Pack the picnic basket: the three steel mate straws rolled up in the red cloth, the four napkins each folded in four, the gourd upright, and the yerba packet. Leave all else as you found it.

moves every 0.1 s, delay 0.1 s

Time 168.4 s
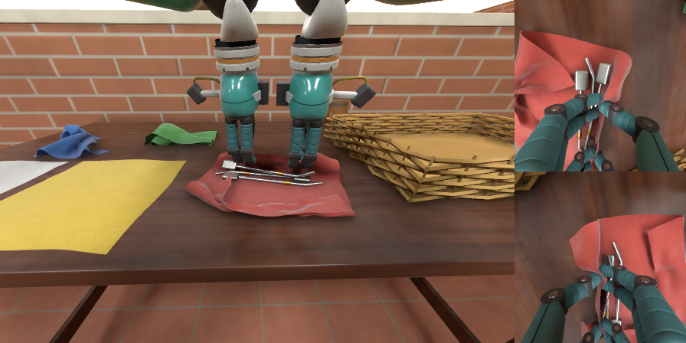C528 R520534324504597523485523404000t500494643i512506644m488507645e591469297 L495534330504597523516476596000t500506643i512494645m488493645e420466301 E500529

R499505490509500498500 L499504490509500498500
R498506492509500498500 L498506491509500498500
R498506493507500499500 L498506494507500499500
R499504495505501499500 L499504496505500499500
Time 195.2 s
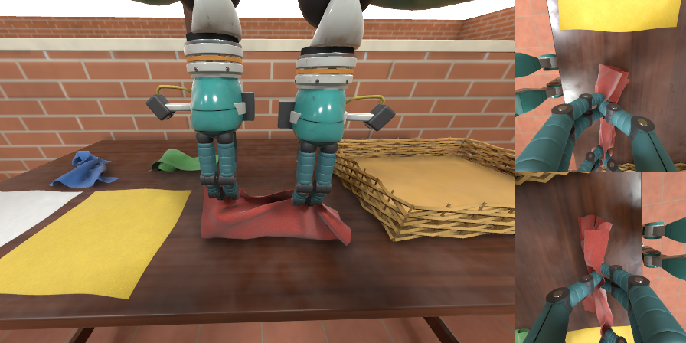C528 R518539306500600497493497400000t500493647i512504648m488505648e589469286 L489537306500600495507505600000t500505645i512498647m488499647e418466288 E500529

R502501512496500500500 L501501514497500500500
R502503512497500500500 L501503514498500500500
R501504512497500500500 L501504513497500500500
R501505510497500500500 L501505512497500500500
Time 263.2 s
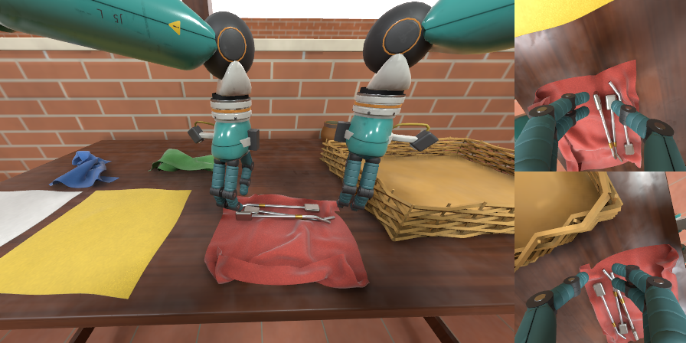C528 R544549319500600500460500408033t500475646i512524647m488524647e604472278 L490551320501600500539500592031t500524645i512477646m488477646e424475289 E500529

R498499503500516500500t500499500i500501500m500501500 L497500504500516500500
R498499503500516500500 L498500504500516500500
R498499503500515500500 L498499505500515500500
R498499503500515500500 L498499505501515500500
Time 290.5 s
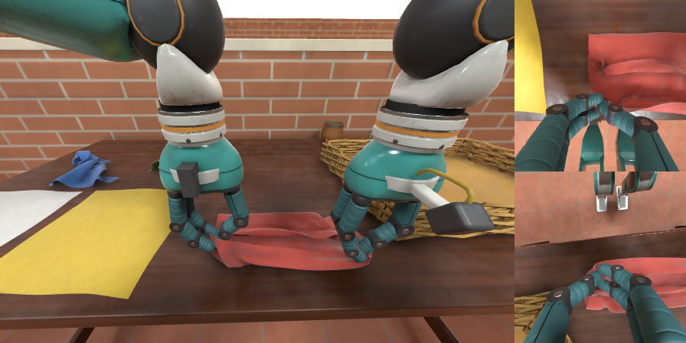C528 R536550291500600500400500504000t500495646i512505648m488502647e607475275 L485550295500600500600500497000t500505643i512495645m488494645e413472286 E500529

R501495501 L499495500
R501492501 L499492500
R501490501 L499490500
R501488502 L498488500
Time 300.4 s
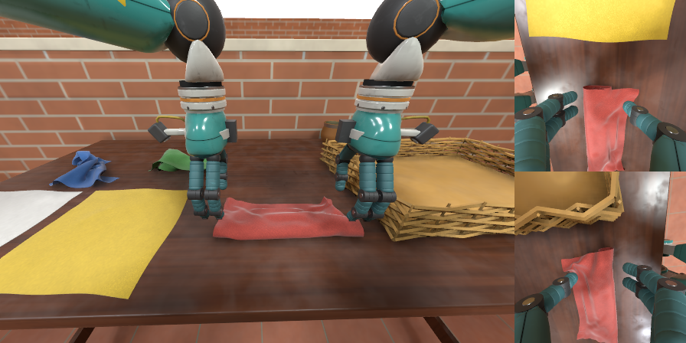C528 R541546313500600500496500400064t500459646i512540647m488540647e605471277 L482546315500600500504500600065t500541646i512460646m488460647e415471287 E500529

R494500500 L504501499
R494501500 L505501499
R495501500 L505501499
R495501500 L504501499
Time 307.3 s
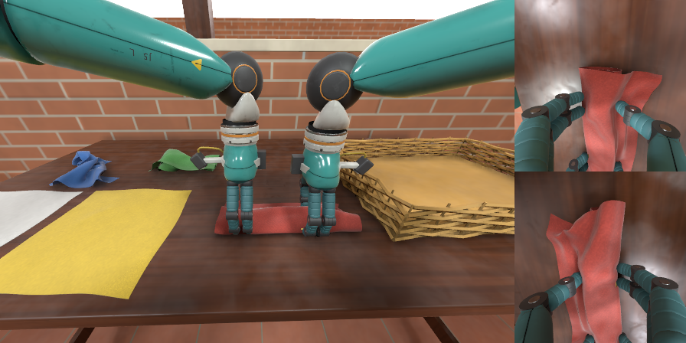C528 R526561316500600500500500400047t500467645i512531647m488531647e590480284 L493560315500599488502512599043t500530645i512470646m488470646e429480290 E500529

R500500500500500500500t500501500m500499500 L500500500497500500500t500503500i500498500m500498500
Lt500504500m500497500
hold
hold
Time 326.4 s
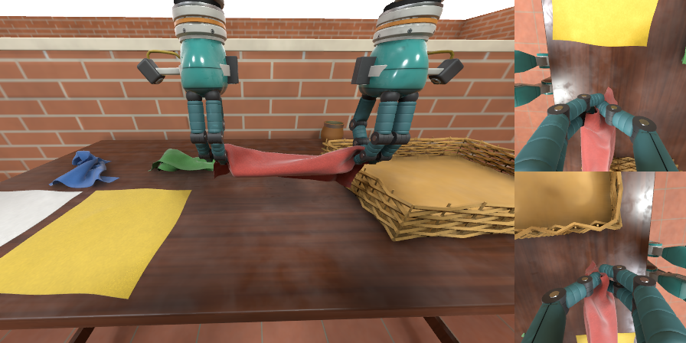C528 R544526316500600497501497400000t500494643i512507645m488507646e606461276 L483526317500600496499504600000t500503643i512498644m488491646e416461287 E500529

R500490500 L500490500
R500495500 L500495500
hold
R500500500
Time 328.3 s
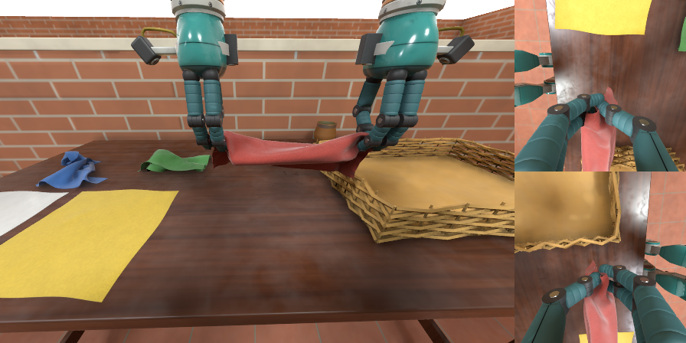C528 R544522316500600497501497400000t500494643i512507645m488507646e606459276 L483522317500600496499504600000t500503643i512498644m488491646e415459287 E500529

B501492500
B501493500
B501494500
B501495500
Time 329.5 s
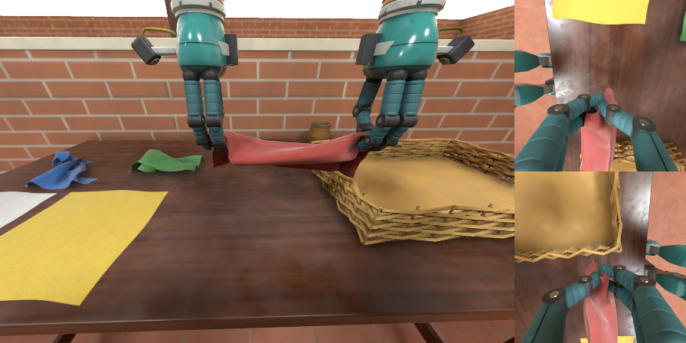C528 R544522316500600497501497400000t500494643i512507645m488507646e606459276 L483522317500600496499504600000t500503643i512498644m488491646e416459287 E500529

B501492500
B501491500
B501490500
B502490500
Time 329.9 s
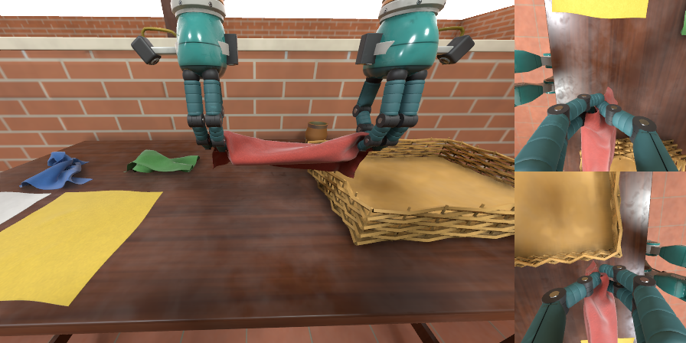C528 R544522316500600497501497400000t500494643i512507645m488507646e606459276 L483522317500600496499504600000t500503643i512498644m488491646e415459287 E500529

B502490500
B501490500
B501491500
B501492500
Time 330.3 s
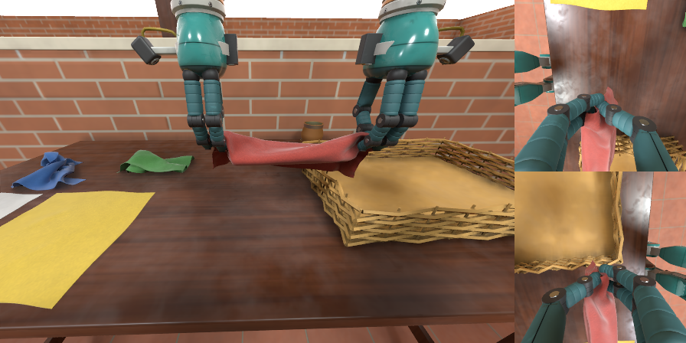C528 R544522316500600497501497400000t500494643i512507645m488507646e606459276 L483522317500600496499504600000t500503643i512498644m488491646e415459287 E500529

B501492500
B501493500
B500495500
B500496500
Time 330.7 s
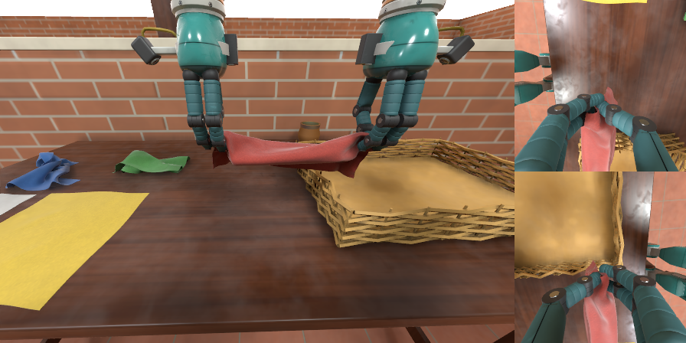C528 R544522316500600497501497400000t500494643i512507645m488507646e606459276 L483522317500600496499504600000t500503643i512498644m488491646e416459287 E500529

hold
hold
B500499500
B500497500
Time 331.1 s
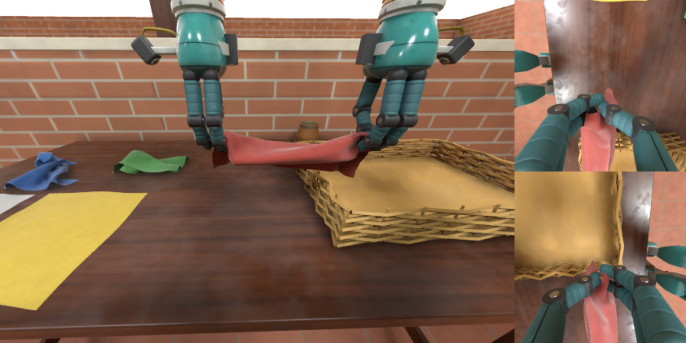C528 R544522316500600497501497400000t500494643i512507645m488507646e606459276 L483522317500600496499504600000t500503643i512498644m488491646e416459287 E500529

B501496500
B501495500
B501493500
B501492500
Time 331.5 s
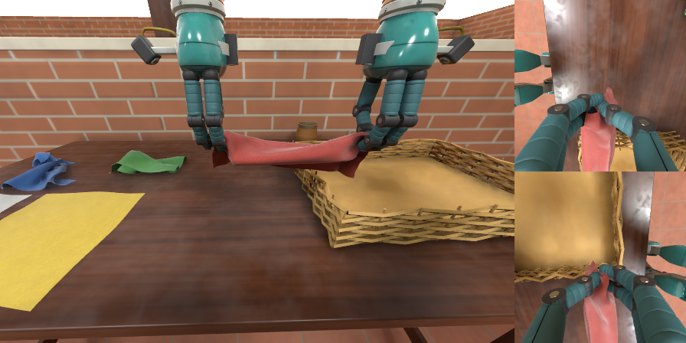C528 R544522316500600497501497400000t500494643i512507645m488507646e606459276 L483522317500600496499504600000t500503643i512498644m488491646e416459287 E500529

B501491500
B501490499
B501490500
B501490500
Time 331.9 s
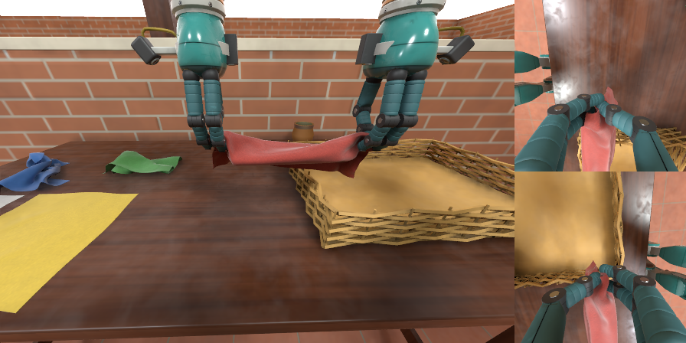C528 R544522316500600497501497400000t500494643i512507645m488507646e606459276 L483522317500600496499504600000t500503643i512498644m488491646e415459287 E500529

B501490500
B501491500
B501492500
B501492500
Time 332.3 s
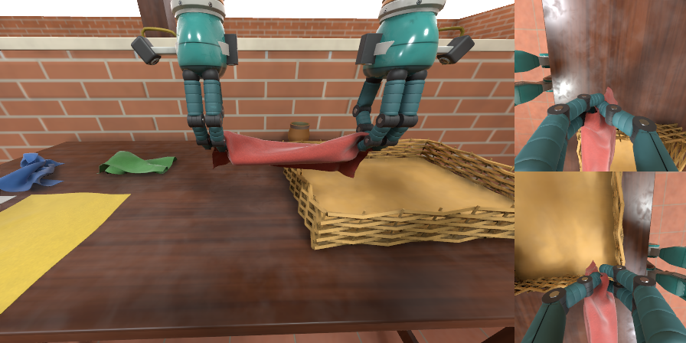C528 R544522316500600497501497400000t500494643i512507645m488507646e606459276 L483522317500600496499504600000t500503643i512498644m488491646e415459287 E500529

B501493500
B501494500
B501495500
hold
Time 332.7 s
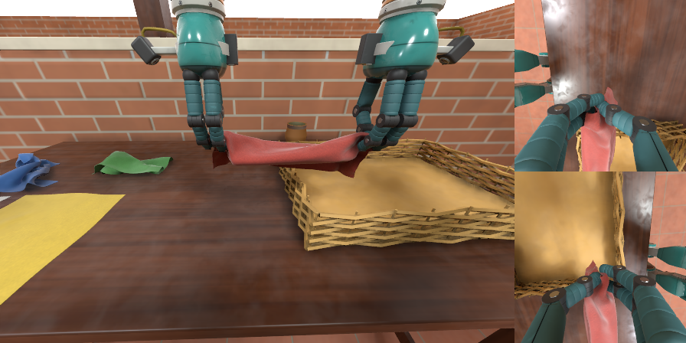C528 R544522316500600497501497400000t500494643i512507645m488507646e606459276 L483522317500600496499504600000t500503643i512498644m488491646e416459287 E500529

B500499500
hold
B500498500
B500496500
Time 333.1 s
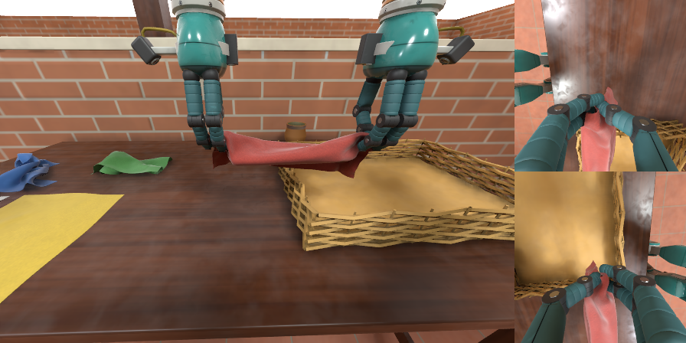C528 R544522316500600497501497400000t500494643i512507645m488507646e606459276 L483522317500600496499504600000t500503643i512498644m488491646e416459287 E500529

B501495500
B501494500
B501492500
B501491500
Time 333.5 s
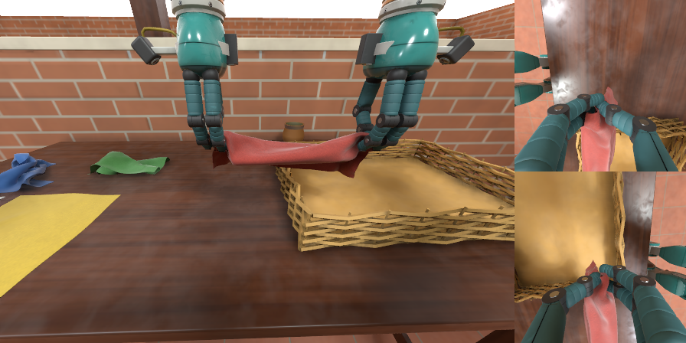C528 R544522316500600497501497400000t500494643i512507645m488507646e606459276 L483522317500600496499504600000t500503643i512498644m488491646e416459287 E500529

B501491500
B501490500
B501490500
B501490500
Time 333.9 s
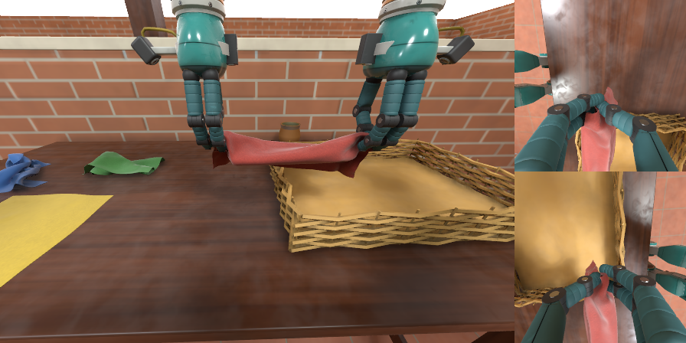C528 R544522316500600497501497400000t500494643i512507645m488507646e606459276 L483522317500600496499504600000t500503643i512498644m488491646e415459287 E500529

B501491500
B501491500
B501492500
B501493500
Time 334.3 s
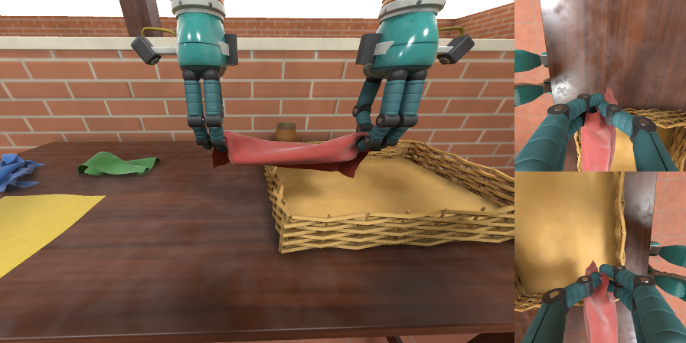C528 R544522316500600497501497400000t500494643i512507645m488507646e606459276 L483522317500600496499504600000t500503643i512498644m488491646e415459287 E500529

B501494500
B501496500
B500497500
hold
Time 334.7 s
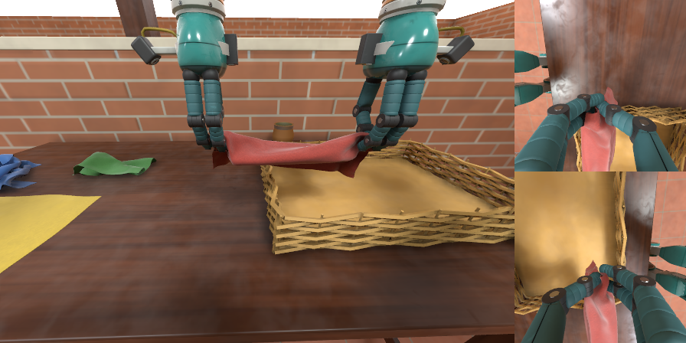C528 R544522316500600497501497400000t500494643i512507645m488507646e606459276 L483522317500600496499504600000t500503643i512498644m488491646e416459287 E500529

hold
B500498500
B501496500
B501495500
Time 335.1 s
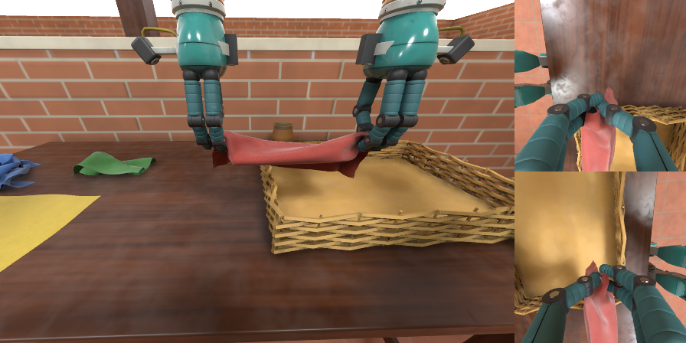C528 R544522316500600497501497400000t500494643i512507645m488507646e606459276 L483522317501600496499504600000t500503643i512498644m488491646e416459287 E500529

B501494500
B501492500
B501491500
B501491500
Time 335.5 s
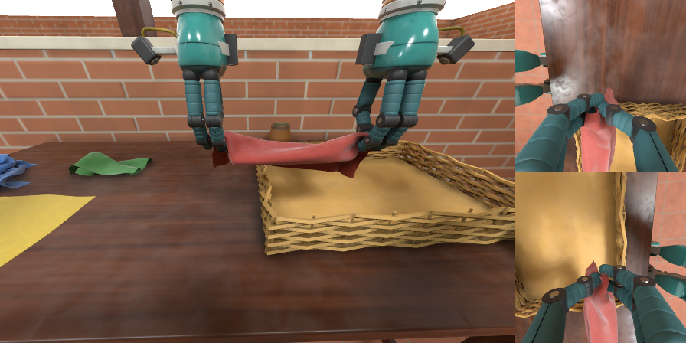C528 R544522316500600497501497400000t500494643i512507645m488507646e606459276 L483522317500600496499504600000t500503643i512498644m488491646e416459287 E500529

B501490499
B501490500
B501490500
B501491500
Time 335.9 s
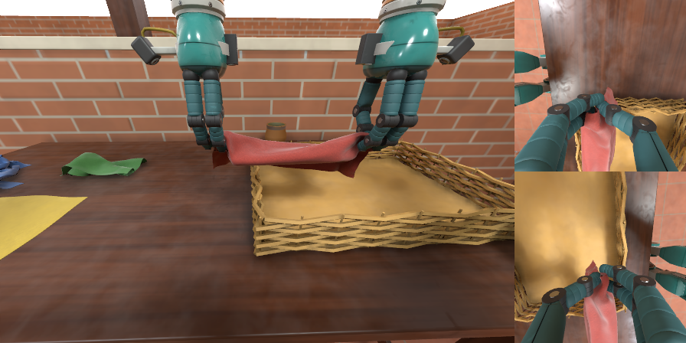C528 R544522316500600497501497400000t500494643i512507645m488507646e606459276 L483522317500600496499504600000t500503643i512498644m488491646e415459287 E500529

B501491500
B501492500
B501493500
B501495500
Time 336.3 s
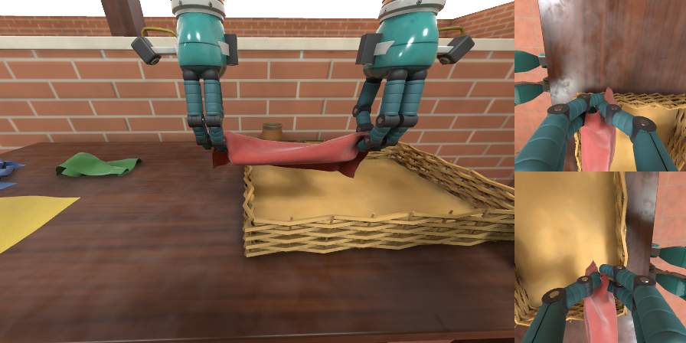C528 R544522316500600497501497400000t500494643i512507645m488507646e606459276 L483522317500600496499504600000t500503643i512498644m488491646e415459287 E500529

B501496500
B500497500
hold
hold
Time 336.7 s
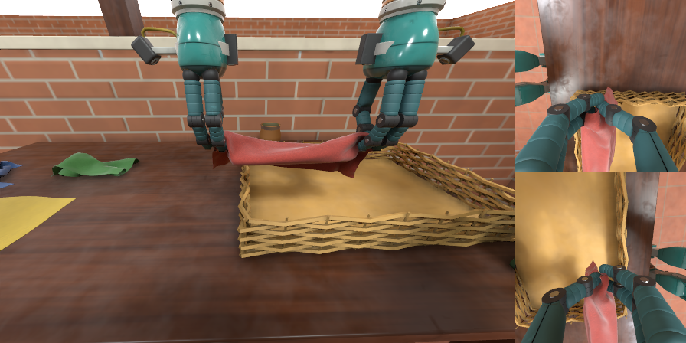C528 R544522316500600497501497400000t500494643i512507645m488507646e606459276 L483522317500600496499504600000t500503643i512498644m488491646e416459287 E500529

B500498500
B501496500
B501495500
B501493500
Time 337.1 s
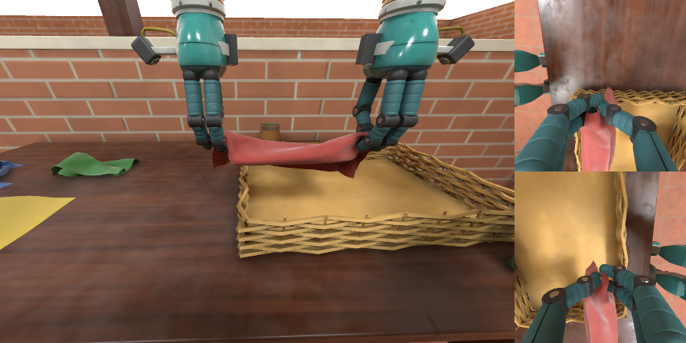C528 R544522316500600497501497400000t500494643i512507645m488507646e606459276 L483522317500600496499504600000t500503643i512498644m488491646e416459287 E500529

B501492500
B501492500
B501491500
B501490500
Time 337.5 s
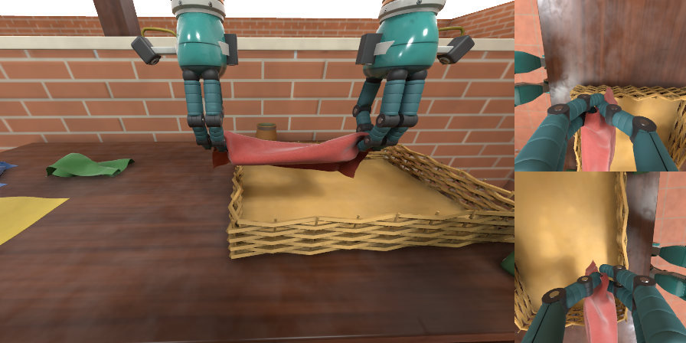C528 R544522316500600497501497400000t500494643i512507645m488507646e606459276 L483522317500600496499504600000t500503643i512498644m488491646e415459287 E500529

B501490500
B501490500
B501490500
B501491500
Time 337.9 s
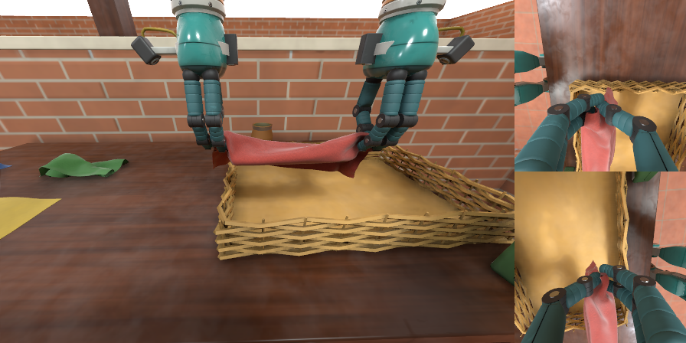C528 R544522316500600497501497400000t500494643i512507645m488507646e605459276 L483522317500600496499504600000t500503643i512498644m488491646e415459287 E500529

B501492500
B501493500
B501494500
B501495500
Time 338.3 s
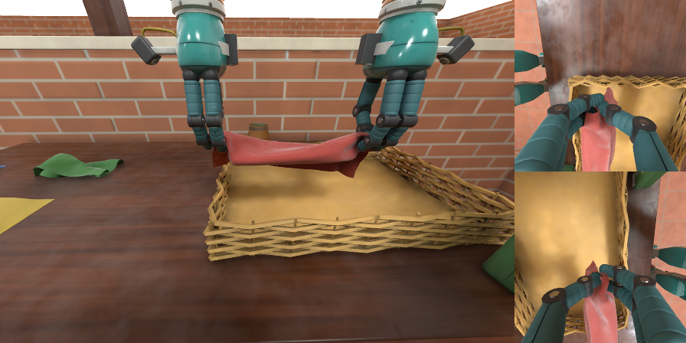C528 R544522316500600497501497400000t500494643i512507645m488507646e606459276 L483522317500600496499504600000t500503643i512498644m488491646e416459287 E500529

hold
B500498500
hold
B500499500
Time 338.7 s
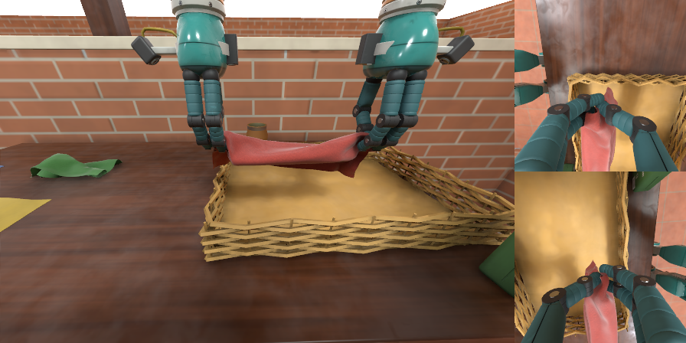C528 R544522316500600497501497400000t500494643i512507645m488507646e606459276 L483522317500600496499504600000t500503643i512498644m488491646e416459287 E500529

B500497500
B501495500
B501494500
B501493500
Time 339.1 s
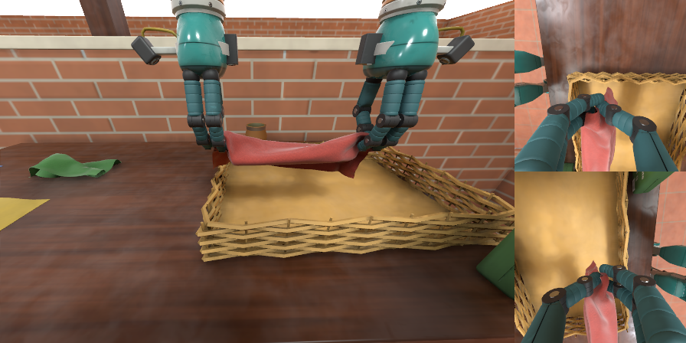C528 R544522316500600497501497400000t500494643i512507645m488507646e606459276 L483522317500600496499504600000t500503643i512498644m488491646e416459287 E500529

B501492500
B501491500
B501490500
B501490500
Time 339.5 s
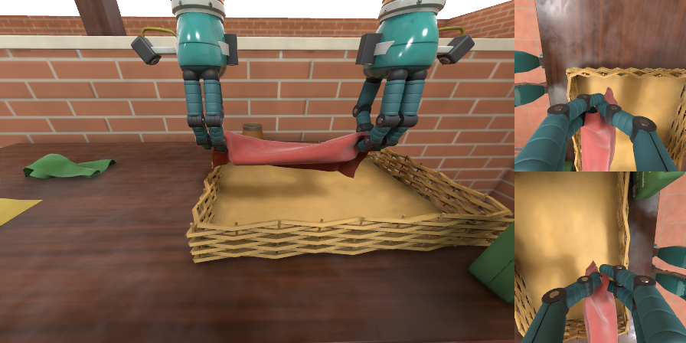C528 R544522316500600497501497400000t500494643i512507645m488507646e606459276 L483522317500600496499504600000t500503643i512498644m488491646e415459287 E500529

B501490500
B501490499
B501491499
B501492500
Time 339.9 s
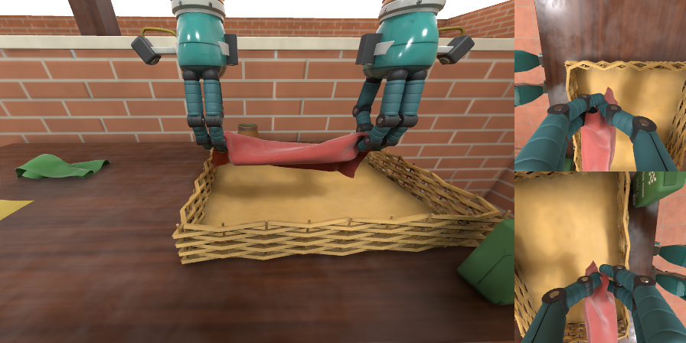C528 R544522316500600497501497400000t500494643i512507645m488507646e606459276 L483522317500600496499504600000t500503643i512498644m488491646e415459287 E500529

B501493501
B501494500
B501495500
B500496500
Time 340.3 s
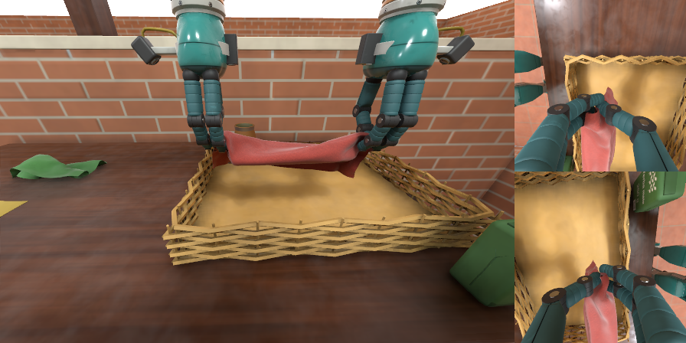C528 R544522316500600497501497400000t500494643i512507645m488507646e606459276 L483522317500600496499504600000t500503643i512498644m488491646e416459287 E500529

hold
B500499500
B501497500
B501495500
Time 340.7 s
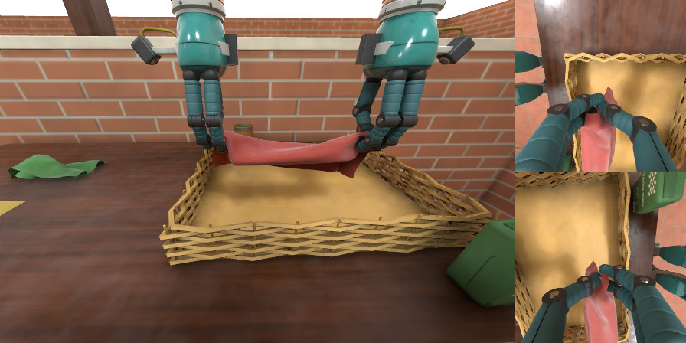C528 R544522316500600497501497400000t500494643i512507645m488507646e606459276 L483522317500600496499504600000t500503643i512498644m488491646e416459287 E500529

hold
hold
hold
hold
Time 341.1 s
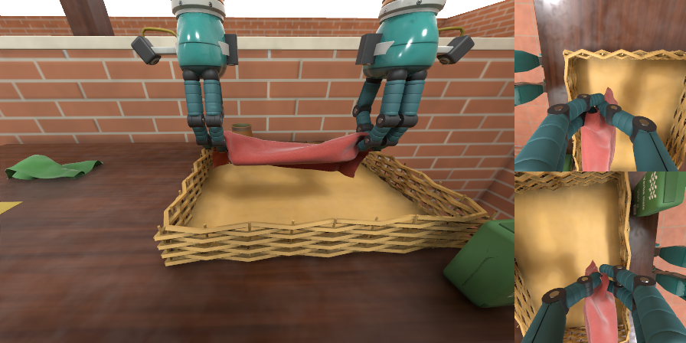C528 R544522317500600497501497400000t500494643i512507645m488507646e606459276 L483522317500600496499504600000t500503643i512498644m488491646e416459287 E500529

hold
hold
hold
hold
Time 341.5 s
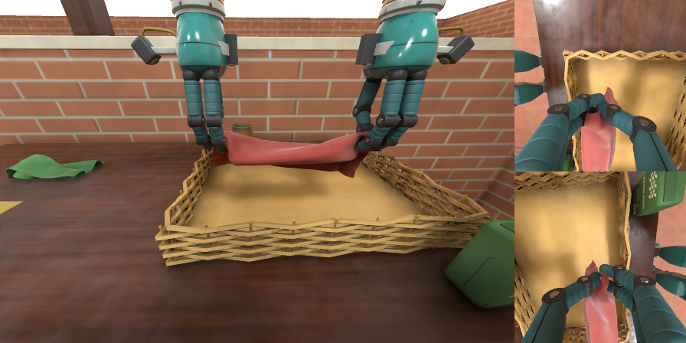C528 R544522316500600497501497400000t500494643i512507645m488507646e606459276 L483522317500600496499504600000t500503643i512498644m488491646e416459287 E500529

R499502499499500500500 L499502499499500500500
R499505498497500500500 L499505497498500500500
R499508497496500500500t500514493 L499508495496500500500
R499510497495500500500 L499510494495500500500
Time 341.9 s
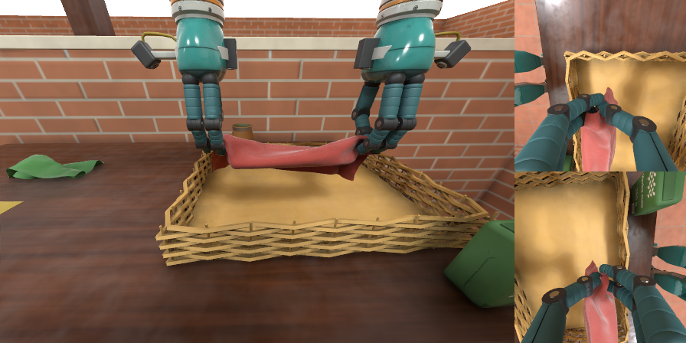C528 R544523316500600495501495400000t500494643i512507645m488507646e606460277 L483523316500600494499506600000t500503643i512498644m488491646e416459287 E500529

R499511496494500500500 L499511494495500500500
R499512496494500500500 L499512494495500500500
R498512496495500500500 L499512495494500500500
R498512496495500500500 L499511495494500500500
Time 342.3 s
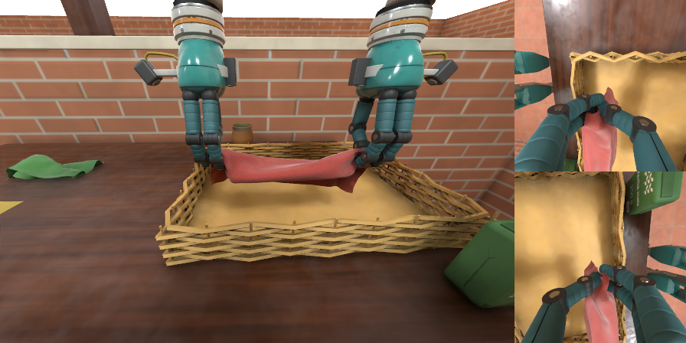C528 R543528314500599486501486401000t500494643i512507645m488507646e604463278 L482528313500599486499514599000t500503643i512498644m488491646e416463288 E500529

R500512496494500500500 L499512495495500500500
R500512497494499500500 L499512496495500500500
R500512497495499500500 L500512496495500500500
R500512496495500500500 L500512496495500500500
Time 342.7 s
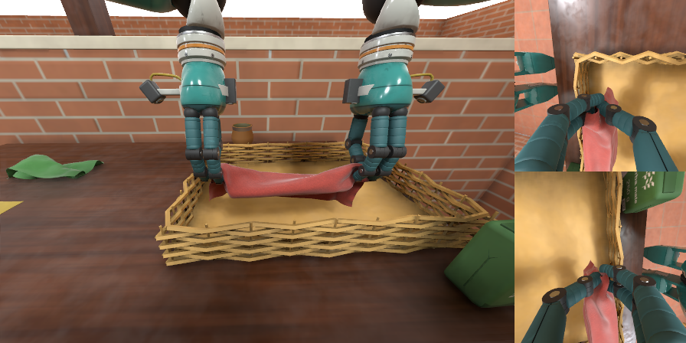C528 R543534312500597477502477403000t500494643i512507646m488507646e602466280 L482533311500597478499522597000t500503643i512498644m488491646e417467288 E500529

R500512496495500500500 L500512496495500500500
R500513497495500500500 L500512497495500500500
R500513497495500500500 L500513498495500500500
R500513498495500500500 L500513499495500500500
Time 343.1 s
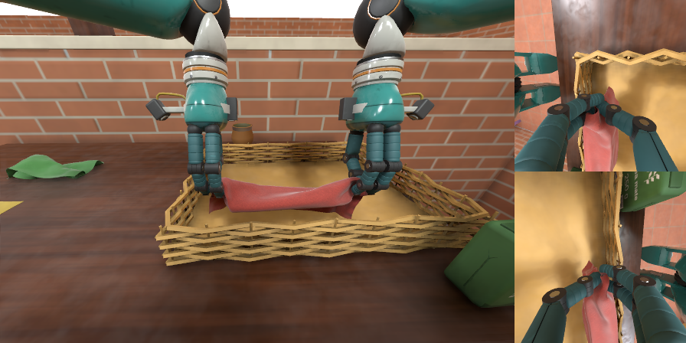C528 R543539310500595470502470405000t500494643i512507646m488507646e600470281 L482539309500595470499530595000t500503643i512498644m488491646e419471288 E500529

R500512500496500500500 L500512501496500500500
R500512503497500500500 L500512503497500500500
R500511506 L500512506
R500510509499500500500 L500510508499500500500
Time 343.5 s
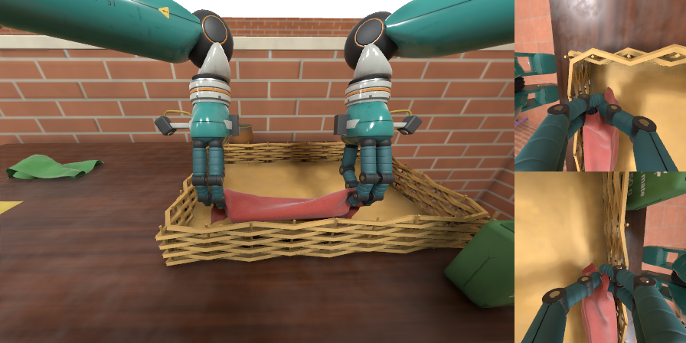C528 R543545311500593464502464407000t500494643i512507646m488507646e597474282 L482545310500593464499536593000t500503643i512498644m488491646e422475289 E500529

R500509510499500500500e490502505 L500508509499500500500
R500509510499500499500 L500508510499499500500
R500508510499500500500 L501509511498500500500
R501508510498500500500 L501509511
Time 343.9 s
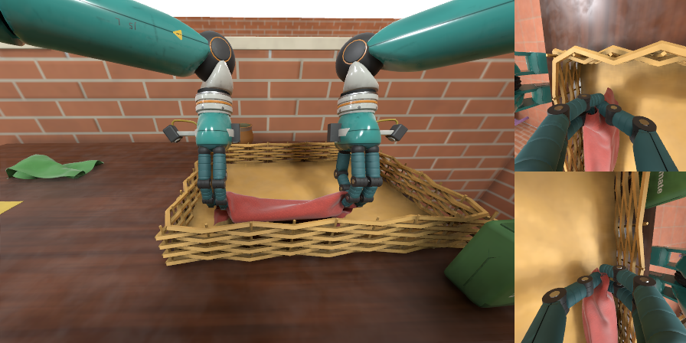C528 R543549315501593463502463407000t500494643i512507646m488507646e593476284 L482549314500593463499537593000t500503643i512498644m488491646e425477289 E500529

R501508511 L501508511499500500500
R500507511499500500500 L500507511499500500500
R500505509499500500500 L500505509499500500500
R501503506499500500500 L500503506499500500500
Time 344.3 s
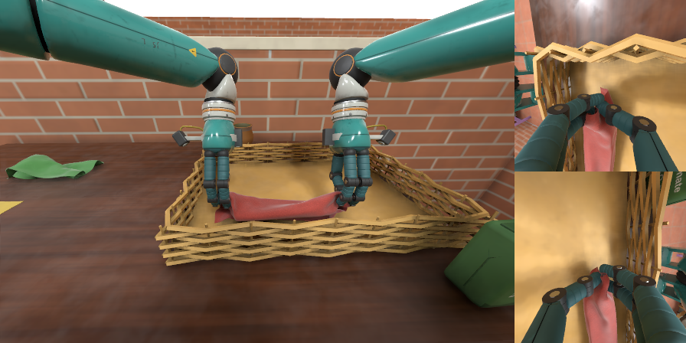C528 R543552320501592460502460408000t500494643i512507646m488507646e588479285 L482552319500592460499540592000t500503643i512498644m488491646e431480290 E500529

R500502503
L500500501
R500500500
hold
hold
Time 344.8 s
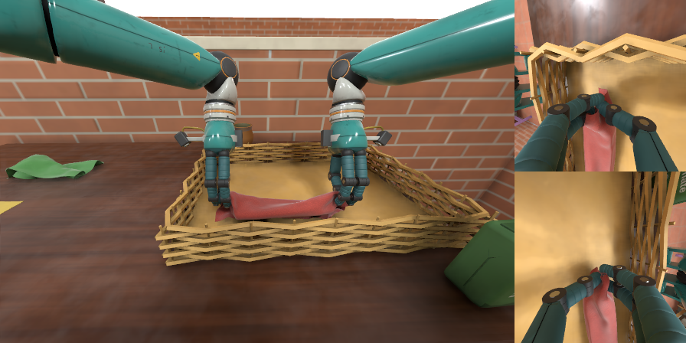C528 R543553321501592460502460408000t500494643i512507646m488507646e586480286 L482553320500591460499540591000t500503643i512498644m488491646e433481290 E500529

R500501501499500500500 L500501501499500500500
R501501503 L500502503
R501502504498501500500 L500503504499499500500
R501503504 L500503505498499500500
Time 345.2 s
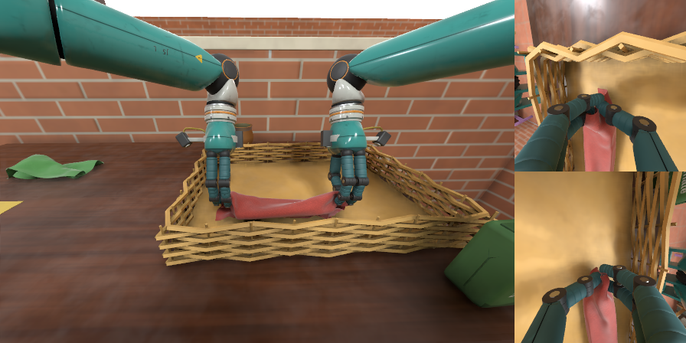C528 R544553322501591459501459409000t500494643i512507646m488507646e585480286 L482553321500591459499541591000t500503643i512498644m488491646e435481290 E500529

R501504504499500500500 L500504505
R501504504499500500500 L500504504499500500500
R500504504499500500500 L499504503499500500500
R500505503 L500505503
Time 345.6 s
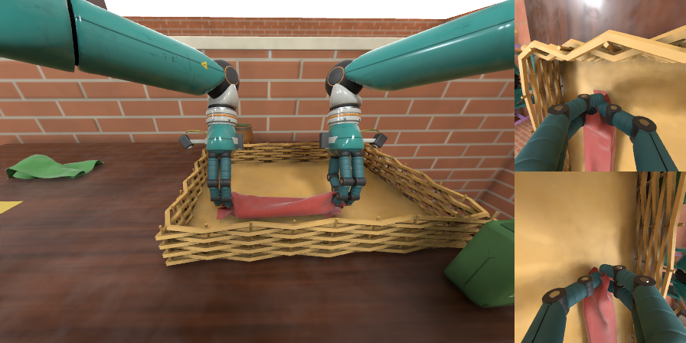C528 R544555323500590457501457410000t500494643i512507646m488507646e581482287 L482555323501590456498544590000t500503643i512498644m488491646e439483290 E500529

R500505503 L500505503
R500505503 L500505503
R500504502 L500504502
R500503501 L500503502
